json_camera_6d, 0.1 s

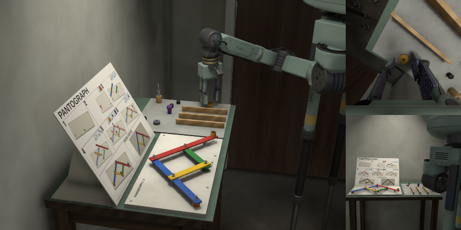R 150 -70 1731, 3 90 43, -91 20 -36, 40. Base. Camera 706, 0 -91 -42
{"arm": {"position": [0.150, -0.070, 1.731], "rotation": [0.408, 0.378, -0.831, -0.912, 0.201, -0.356], "gripper": 0.040}, "base": [0.000, 0.000, 0.000]}

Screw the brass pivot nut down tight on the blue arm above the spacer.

{"arm": {"position": [0.149, -0.058, 1.737], "rotation": [0.408, 0.378, -0.831, -0.913, 0.201, -0.356], "gripper": 0.040}, "base": [0.000, 0.000, 0.000]}
